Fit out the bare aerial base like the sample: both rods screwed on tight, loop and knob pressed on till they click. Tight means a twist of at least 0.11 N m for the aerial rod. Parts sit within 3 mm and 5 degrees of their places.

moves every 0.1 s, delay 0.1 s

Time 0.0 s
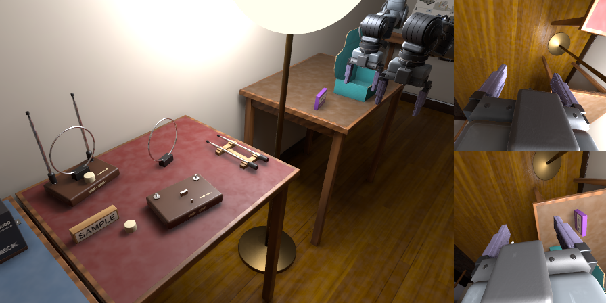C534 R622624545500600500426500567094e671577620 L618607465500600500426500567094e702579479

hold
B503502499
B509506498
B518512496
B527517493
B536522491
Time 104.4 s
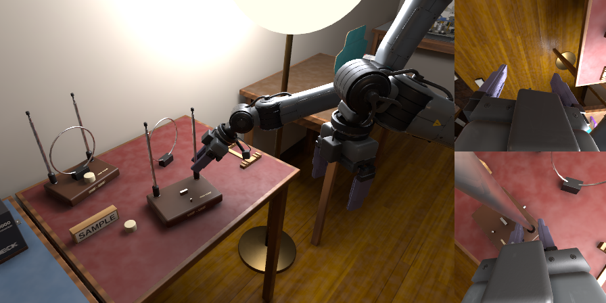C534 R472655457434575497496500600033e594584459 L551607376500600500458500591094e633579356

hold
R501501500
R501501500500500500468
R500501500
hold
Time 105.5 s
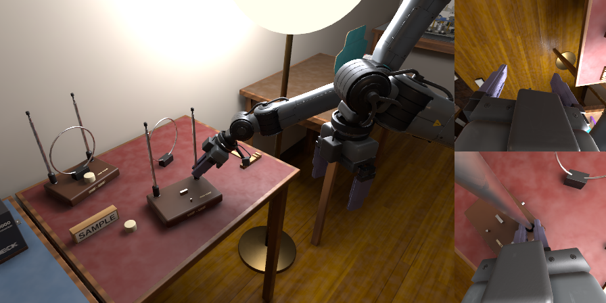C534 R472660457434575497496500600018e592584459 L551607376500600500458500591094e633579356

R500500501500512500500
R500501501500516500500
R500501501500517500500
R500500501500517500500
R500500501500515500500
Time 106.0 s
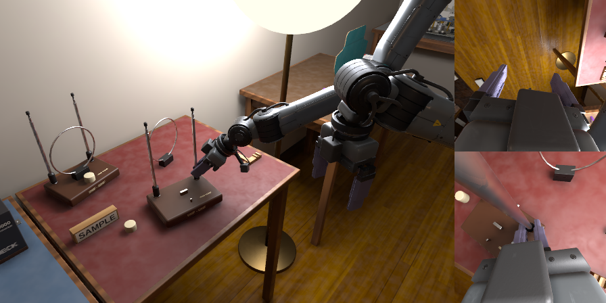C534 R472660457436575513519500598018e590582453 L551607376500600500458500591094e633579356

R500500500500509500500
hold
hold
hold
R500500501500505500500
R500500501500509500500
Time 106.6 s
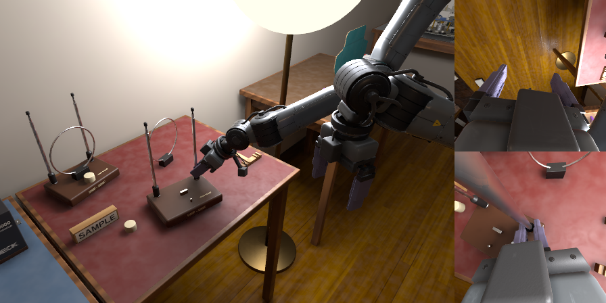C534 R472660457437575519530500595018e587580450 L550607376500600500458500591094e633579356

hold
hold
R500500500500501500500
hold
hold
R501500500500501500514
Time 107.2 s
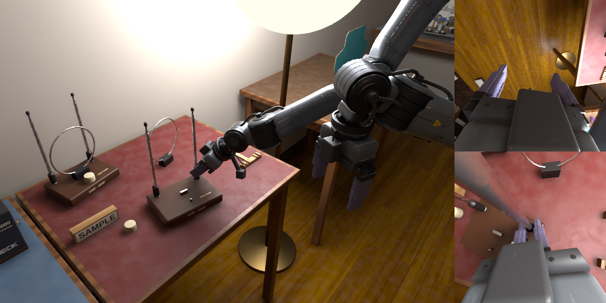C534 R472660457439575524537500593018e584578448 L551607376500600500458500591094e633579356

hold
R500500500
hold
hold
hold
hold
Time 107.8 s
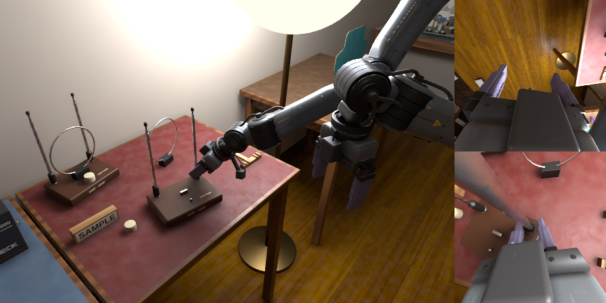C534 R472660458439575525538500593032e584578448 L551607376500600500458500591094e633579356

hold
R507489497
R515479496500499499492
R520484505500496497500
R520490519501493495500
R517492532502490493500
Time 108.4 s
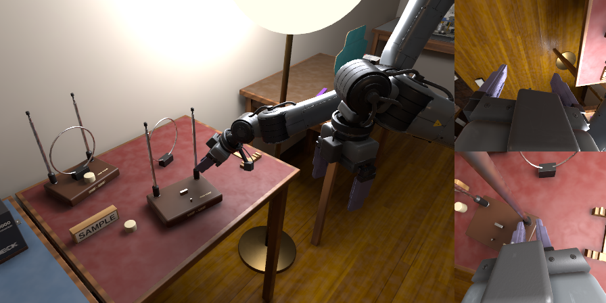C534 R478653459440577522534499594024e593582447 L551607376500600500458500591094e633579356

R514491538502488492500
R511484537501488493500
R509478532501490493500
R507479523501492495500
R504483516501495497500
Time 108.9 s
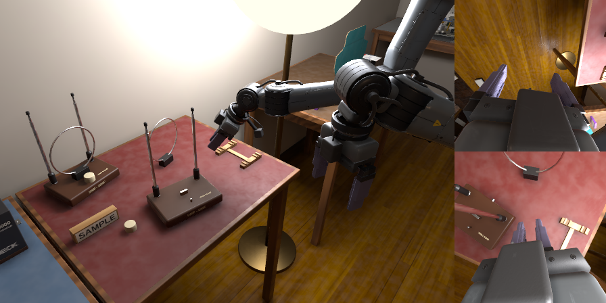C534 R485644477448584514514492599024e602587458 L551607376500600500458500591094e633579356

R503491508500498498500
R501497503500499499500
hold
hold
B502504504
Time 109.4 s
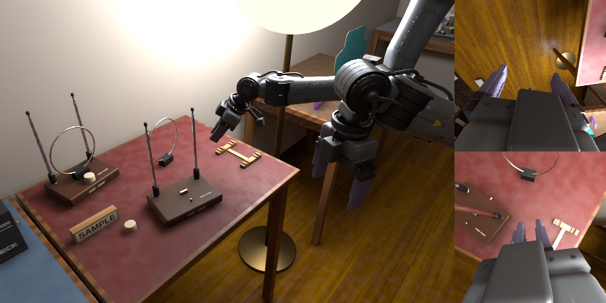C534 R486641480449585512509492599024e603588461 L551607376500600500458500591094e633579356

B505516514
B509531527
B512541537
B513544539
B512538533
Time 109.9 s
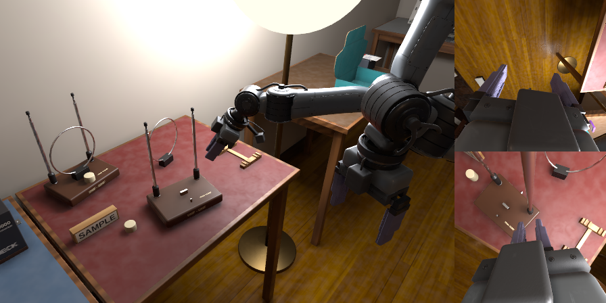C534 R483641450448585507501492600024e601588445 L557607352500600500450500587094e640579342

B508525522
B504508510
B509493508
B522483516
B535477526
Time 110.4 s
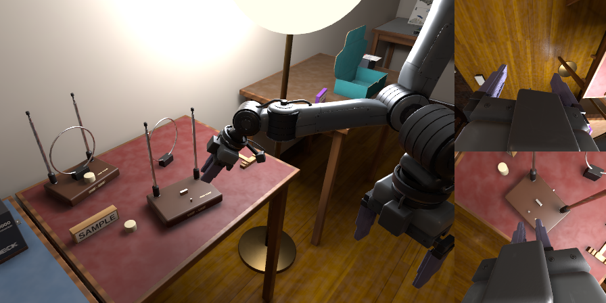C534 R480642429448585504494491599024e599588429 L560607336500600500444500583094e645579329

B542474532
B543474533
B539477529
B529483522
B515491512
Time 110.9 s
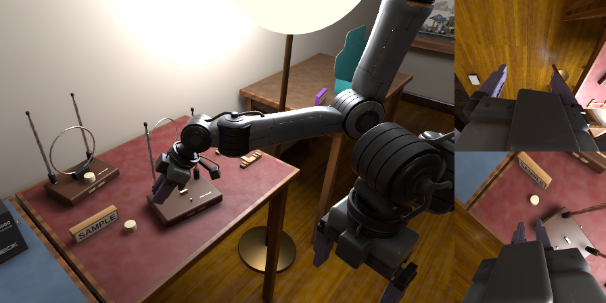C534 R450641406448585498483492598024e571588420 L541607323500600500435500576094e628579327

hold
hold
hold
hold
hold
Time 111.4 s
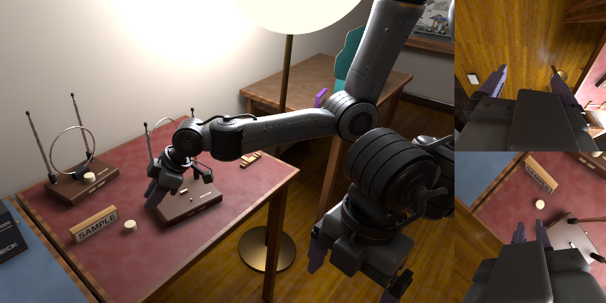C534 R449641404448585497481492598024e566588418 L540607322500600500434500575094e625579326

R499498501
R491489504501497499500
R482477507502494497500
R475468510503492496500
R472464512503491496500
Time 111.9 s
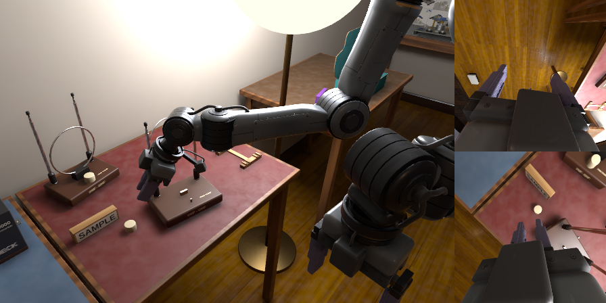C534 R443634406450587496475490596024e562587419 L540607322500600500434500575094e625579326

R472463516503490495500
R473464520504490495500
R476468527505489494500
R481474535505488494500
R488482543505489494500
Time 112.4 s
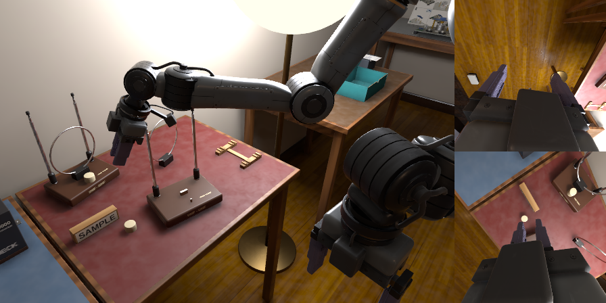C534 R429616417460591494456486589024e542579423 L539607322500600500434500575094e625579326

R495490548505490493500
R499496551505490493500
R501499551505491494500
R505502551505491494500
R507503551505491494500
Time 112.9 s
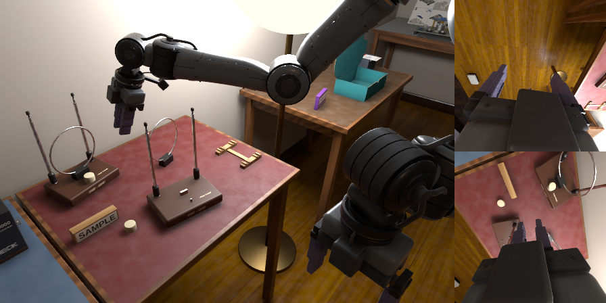C534 R427612444472596497438485577024e532572432 L539607322500600500434500575094e625579326

R512506549504490493500
R517509547504489492500
R524513544503489491500
R528515540502489491500
R531518536502489491500
